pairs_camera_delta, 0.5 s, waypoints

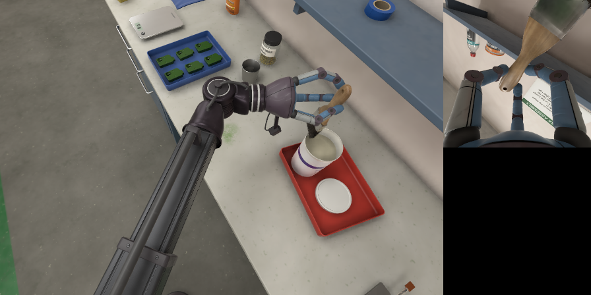R 241 -107 480, 100 0 -4, 1 -95 30, 34, tips 0 -25 147, 20 11 145, -22 14 145. Camera 1607, 2 -44 -90

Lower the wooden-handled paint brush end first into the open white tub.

position x=+24 y=+11 z=-8 rotation rx=-9.4 ry=+0.3 rz=-1.6 grip=-15 thumb thumb_x=+0 thumb_y=+15 thumb_z=-6 index index_x=-2 index_y=-9 index_z=-2 middle middle_x=+3 middle_y=-10 middle_z=-2
